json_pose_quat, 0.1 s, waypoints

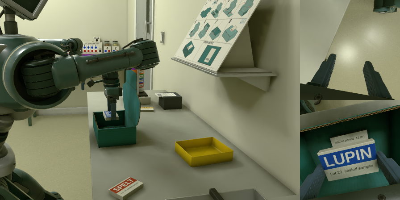R 395 27 99, 1 -1 -100, 35 94 0, 89. L 355 306 163, 0 0 -100, -98 18 0, 50. Base. Camera -159 -983 464, 58 77 -26, 80 -59 2
{"right": {"position": [0.395, 0.027, 0.099], "rotation": [0.005, 0.177, 0.984, -0.003], "gripper": 0.089}, "left": {"position": [0.355, 0.306, 0.163], "rotation": [0.001, 0.639, -0.769, -0.001], "gripper": 0.050}, "base": [0.000, 0.000, 0.000]}

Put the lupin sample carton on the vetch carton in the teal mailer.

{"right": {"position": [0.395, 0.027, 0.035], "gripper": 0.087}, "base": [-0.001, 0.001, -0.001]}
